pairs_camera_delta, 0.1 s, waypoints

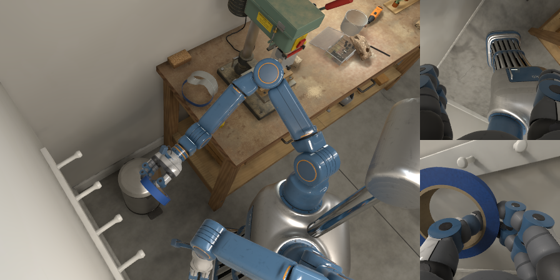R -195 129 1156, -71 66 -24, -66 -52 54, 7, tips 0 -15 115, 16 15 117, -16 15 118. L -24 331 1010, -11 46 88, 15 -87 47, 115, tips 0 72 116, 15 -71 117, -15 -71 117. Camera 1433, 11 -46 -88

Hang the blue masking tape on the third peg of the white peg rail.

R: position x=-38 y=+25 z=-40 rotation rx=-9.2 ry=+0.3 rz=+5.5 grip=-7 thumb thumb_x=+0 thumb_y=+13 thumb_z=-8 index index_x=-5 index_y=-10 index_z=-6 middle middle_x=+3 middle_y=-18 middle_z=-12 | L: position x=+0 y=+0 z=+0
